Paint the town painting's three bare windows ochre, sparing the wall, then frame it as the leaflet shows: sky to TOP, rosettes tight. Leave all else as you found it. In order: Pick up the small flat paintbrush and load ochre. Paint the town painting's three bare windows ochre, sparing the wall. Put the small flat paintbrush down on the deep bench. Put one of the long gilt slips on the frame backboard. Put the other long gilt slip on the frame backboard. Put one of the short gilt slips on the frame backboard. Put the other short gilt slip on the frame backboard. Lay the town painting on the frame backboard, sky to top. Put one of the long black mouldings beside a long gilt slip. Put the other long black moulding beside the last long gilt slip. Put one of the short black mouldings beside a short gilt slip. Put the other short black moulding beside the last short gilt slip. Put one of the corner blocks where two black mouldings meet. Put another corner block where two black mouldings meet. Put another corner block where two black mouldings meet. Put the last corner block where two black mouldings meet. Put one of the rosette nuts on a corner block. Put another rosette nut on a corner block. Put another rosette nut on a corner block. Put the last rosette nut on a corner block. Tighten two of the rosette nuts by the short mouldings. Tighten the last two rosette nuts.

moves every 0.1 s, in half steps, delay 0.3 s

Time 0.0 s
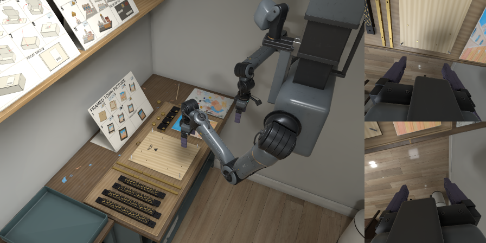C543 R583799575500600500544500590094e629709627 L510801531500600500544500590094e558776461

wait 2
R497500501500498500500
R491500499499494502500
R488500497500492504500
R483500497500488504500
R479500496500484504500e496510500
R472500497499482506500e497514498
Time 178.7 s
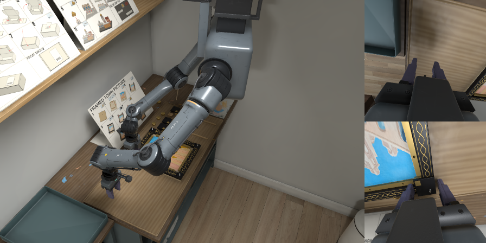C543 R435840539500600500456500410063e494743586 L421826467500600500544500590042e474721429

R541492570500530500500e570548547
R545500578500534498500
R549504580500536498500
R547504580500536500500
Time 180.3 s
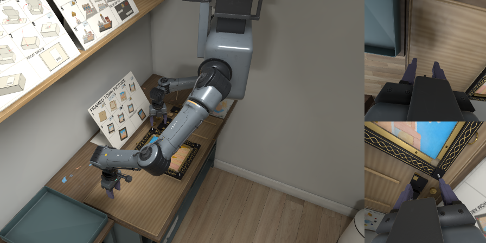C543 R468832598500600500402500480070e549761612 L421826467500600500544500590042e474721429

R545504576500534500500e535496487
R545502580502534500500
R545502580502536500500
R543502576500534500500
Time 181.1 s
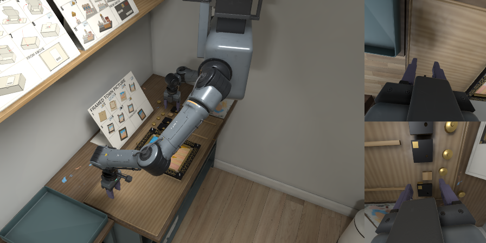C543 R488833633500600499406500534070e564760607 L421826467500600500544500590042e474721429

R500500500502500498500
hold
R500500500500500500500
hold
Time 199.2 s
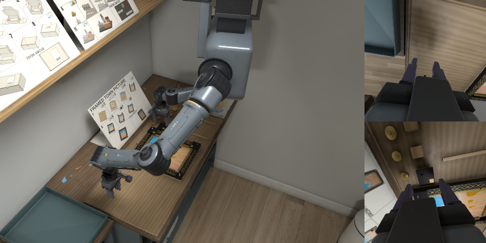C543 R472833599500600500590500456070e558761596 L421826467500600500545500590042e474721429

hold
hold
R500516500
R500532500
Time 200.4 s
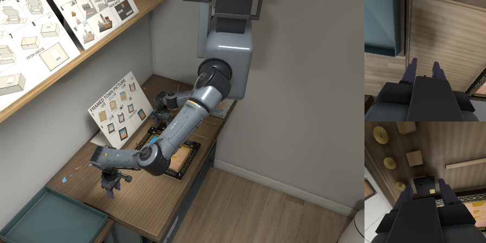C543 R473843600500600500590500456070e556761590 L421826467500600500544500590042e474721429

R500500500500500500460
R500500500500500500460
hold
R500500500500500500460
R500500500500500500460
R500500500500500500490
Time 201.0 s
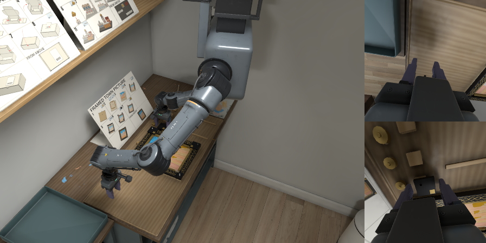C543 R473843600500600500590500456067e556761589 L421826467500600500544500590042e474721429

R500500500500500500490
R500500500500500500490
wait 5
R500482500
R500464500
R500448502
R500440502
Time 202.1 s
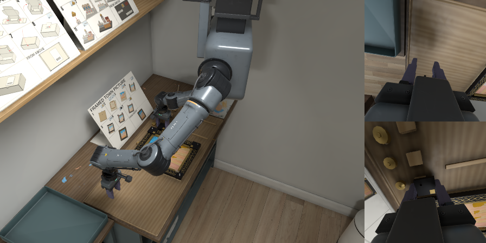C543 R473843600500600500590500456050e556761589 L421826467500600500544500590042e474721429

R500446500
R500462500500494498500
R500480500500464498500
R500494500500432500500
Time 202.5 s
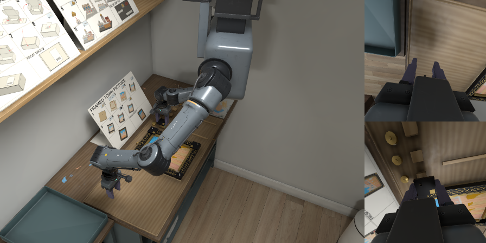C543 R473832600499600500590501456050e559761596 L421826467500600500544500590042e474721429

R502500500498414500500
R500500500498408500500
R498500500500408500500
R500500500500410500500
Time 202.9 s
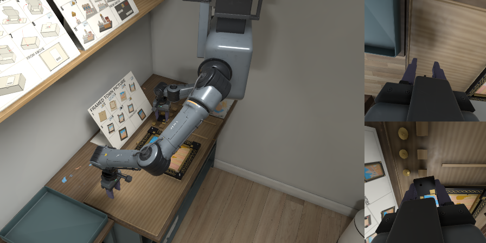C543 R473827600500600501598500482050e560761602 L421826467500600500544500590042e474721429

R500500500500408500500
R500500498498408500500
R500500500498414500500
R502500496500422500500
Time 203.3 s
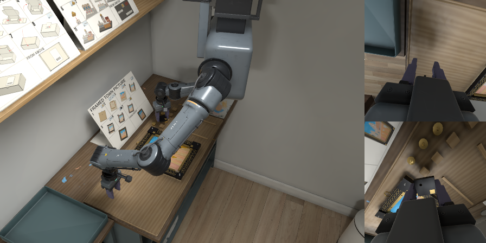C543 R473827600500600500586500551050e562761602 L421826467500600500544500590042e474721429

R507500474500442500500
R514500449500462500500
R519500427500468500500
R519500419500464500500
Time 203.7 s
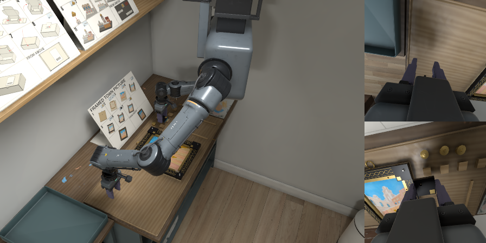C543 R473827600500600500536500593050e563760601 L421826467500600500544500590042e474721429

R519500415498462500500
R521500415498464500500
R523500415498464500500
R521500417500464500500
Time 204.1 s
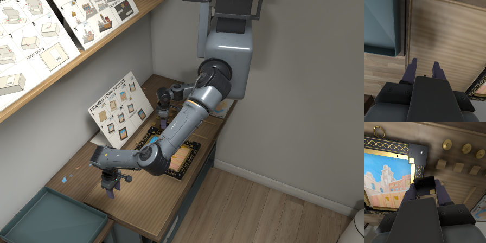C543 R477827585500600501507499600050e564760606 L421826467500600500544500590042e474721429

R519500415500462500500
R521500415498462500500
R523500415498464500500
R521498415500464500500
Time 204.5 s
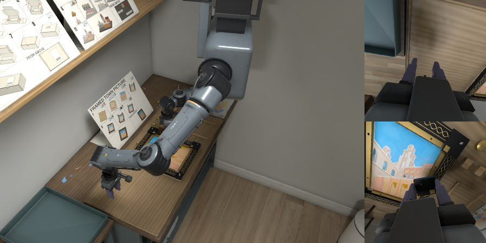C543 R482827566500600500479500598050e561760609 L421826467500600500544500590042e474721429

R519500417500462500500
R521500417498462500500
R523498415498464498500
R521498415500464498500
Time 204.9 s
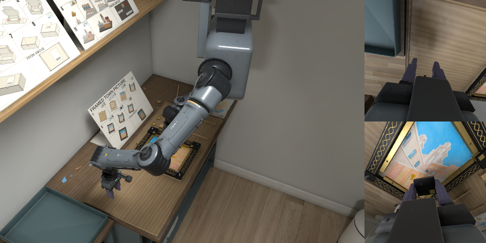C543 R487827547499600500452499588050e553762608 L421826467500600500544500590042e474721429

R519500415500462500500
R521500417498462500500
R521502421498464500500
R519508427500466500500
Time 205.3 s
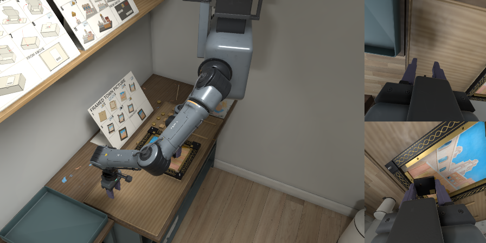C543 R492827529500600500429500570050e545762601 L421826467500600500544500590042e474721429

R512526452500478500500
R505542480
R502532498
R500510500
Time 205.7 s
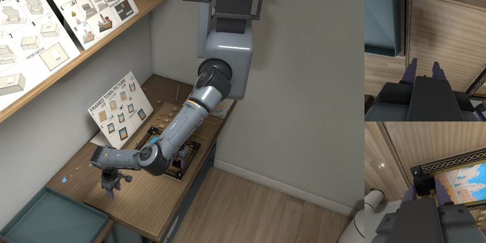C543 R497829509500600500411500545050e536761589 L421826466500600500545500590042e474721429

hold
hold
R500506500
R500510498500498500500
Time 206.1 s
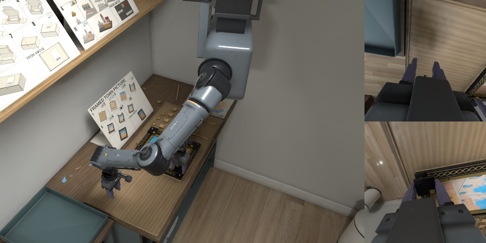C543 R497834508500600500410500544050e535760588 L421826467500600500544500590042e474721429

R500512498e486498497
R500514500
R498514500
R502514500
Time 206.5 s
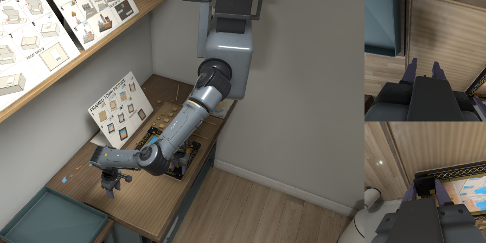C543 R498836508500600500410500544050e534760587 L421826467500600500544500590042e474721429

R500514500
R500514502
R500508502
hold
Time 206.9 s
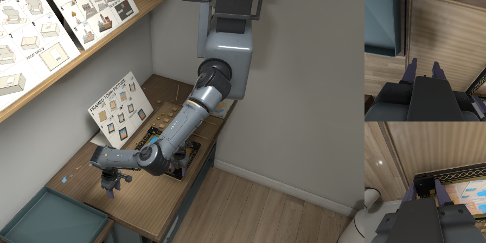C543 R497839508500600500410500544050e532760587 L421826467500600500544500590042e474721429

hold
R500502500500500500513
hold
hold
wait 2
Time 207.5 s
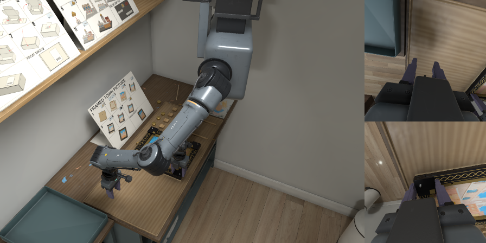C543 R497840508500600500410500544050e532760587 L421826467500600500544500590042e474721429

hold
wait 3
R500482500
R500466500
R500462500
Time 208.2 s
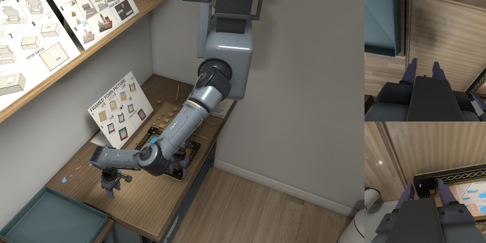C543 R497840508500600500410500544063e532760587 L421826467500600500544500590042e474721429

R500468500
R500480500
hold
hold
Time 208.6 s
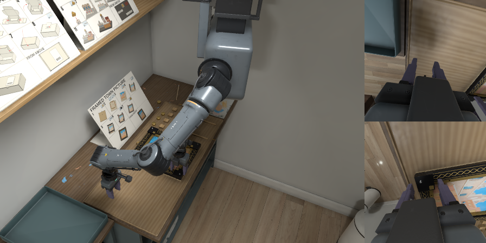C543 R497834508500600499410500544063e534760588 L421826467500600500544500590042e474721429

hold
hold
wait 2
R500500498
hold
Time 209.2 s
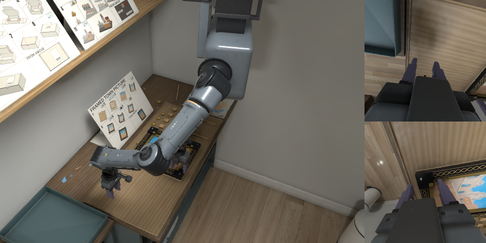C543 R497832508500600500410500544063e535760588 L421826467500600500544500590042e474721429

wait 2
B498504500
B492514501
B486526502
R504500490500500500500 B483531502
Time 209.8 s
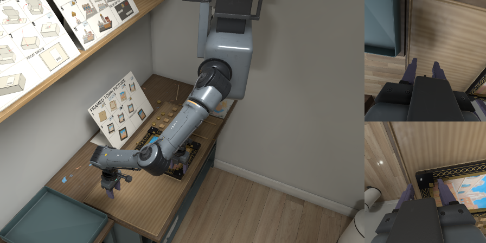C543 R497832508500600500410500544063e535760588 L421826467500600500544500590042e474721429

B487525502
B494511501
hold
hold
